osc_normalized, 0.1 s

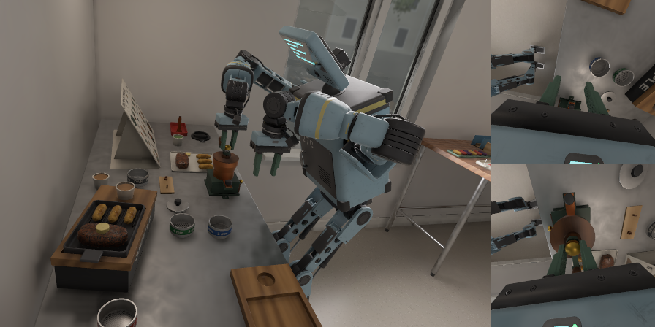R 483 -8 182, 2 0 -100, 100 7 2, 26. L 454 267 223, 1 0 -100, 100 -3 1, 46. Base. Camera 858 1019 637, -37 -83 -43, -93 33 16

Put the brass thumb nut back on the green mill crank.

[0.000, 0.000, 0.000, 0.000, 0.000, 0.000, 0.26, 0.000, 0.000, 0.000, 0.000, 0.000, 0.000, 0.17, 0.000, 0.000, 0.000]
